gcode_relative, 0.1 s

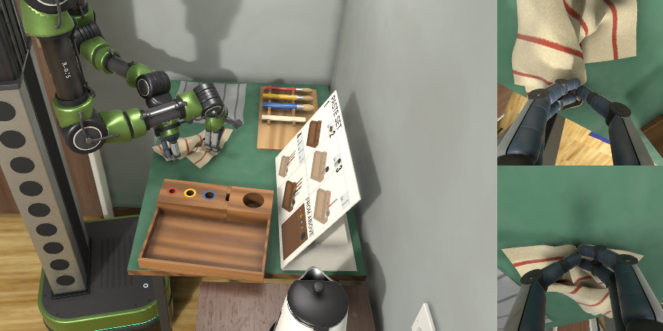R 435 -49 14, -2 0 -100, -48 -88 1, 0, tips 0 -8 140, 12 7 141, -12 3 143. L 299 -78 17, 7 3 -100, 29 -96 -1, 0, tips 0 4 144, 12 -8 147, -12 -12 143. Base. Camera 270 -1229 1017, 17 72 -67, 98 -20 3

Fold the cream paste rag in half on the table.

T1 G91 G1 X-0.8 Y-0.2 Z1.6
T1 M100 (thumb) 0.0 1.0 0.4
T1 M100 (index) 0.0 -1.2 0.2
T2 G91 G1 X0.0 Y0.3 Z1.6
